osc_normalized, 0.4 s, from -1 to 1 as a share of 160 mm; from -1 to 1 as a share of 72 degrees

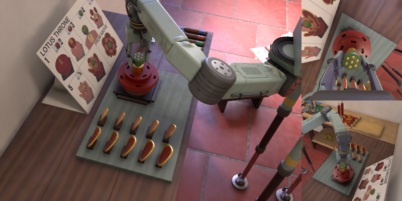R 714 -2 179, -1 0 -100, -90 -44 0, 48. Base. Camera 486 835 971, 13 -63 -76, -97 -26 5

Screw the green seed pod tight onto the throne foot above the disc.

[0.000, 0.000, -0.001, -0.004, -0.003, -0.566, 0.35, 0.000, 0.000, 0.000]
